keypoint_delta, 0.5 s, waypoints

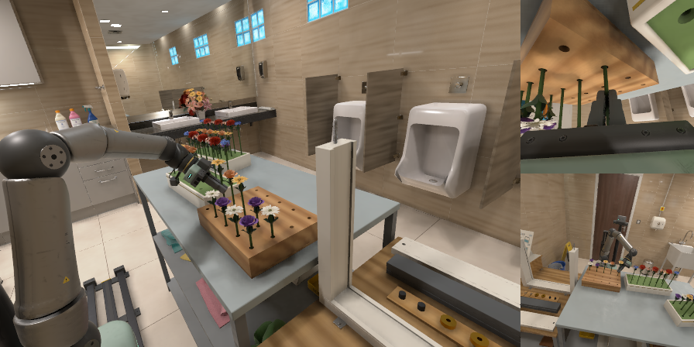R -156 326 751, 74 67 -7, 9 0 100, 5. Base. Camera 566, -4 35 93, 99 10 0

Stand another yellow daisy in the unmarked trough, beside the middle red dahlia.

R487437511503500518499500509
